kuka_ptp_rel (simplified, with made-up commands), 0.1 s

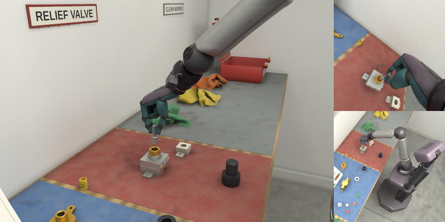R joints 15 30 7 103 30 13 -43, 603 -43 128, 2 0 -100, 99 11 2, 0, tips 15 35 124, 16 57 126, 7 45 63, -10 43 56, -22 42 51. Torso joints 699. Camera 201 579 461, 47 -81 -35, -86 -50 0

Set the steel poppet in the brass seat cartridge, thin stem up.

PTP_REL {A1 0.63, A2 0.75, A3 0.80, A4 0.09, A5 0.11, A6 -0.83, A7 -0.53}
GRIP(0.0)
